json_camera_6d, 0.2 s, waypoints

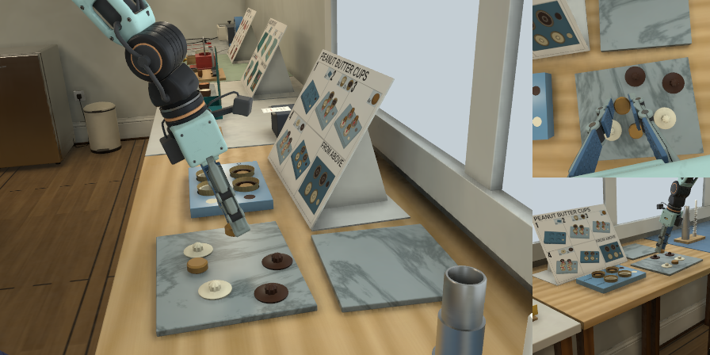R -50 62 836, 35 83 43, 31 33 -89, 31. Camera 436, -5 -93 -36
{"arm": {"position": [-0.050, 0.062, 0.836], "rotation": [0.882, -0.447, 0.148, 0.315, 0.326, -0.892], "gripper": 0.031}}

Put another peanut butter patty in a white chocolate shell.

{"arm": {"position": [-0.061, 0.035, 0.870], "rotation": [0.868, -0.457, 0.196, 0.363, 0.313, -0.877], "gripper": 0.028}}
